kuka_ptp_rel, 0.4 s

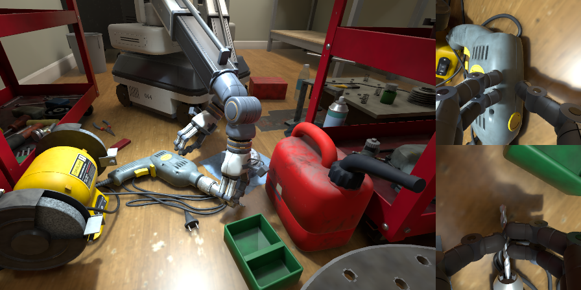R joints 28 67 247 -10 -56 70, 616 -510 28, 10 -21 -97, -6 -98 21, 0, tips 0 -12 129, 12 5 130, -12 6 130. L joints -48 64 255 53 -57 -79, 379 -440 66, -32 -64 -69, 4 72 -69, 13, tips 0 16 145, 12 -14 146, -12 -14 147. Torso joints 18. Camera 813 -897 467, -47 72 -52, 83 56 3

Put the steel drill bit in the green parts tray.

R: PTP_REL {A1 -0.61, A2 0.54, A3 15.4, A4 0.59, A5 0.62, A6 0.28}
L: GRIP(12.9)
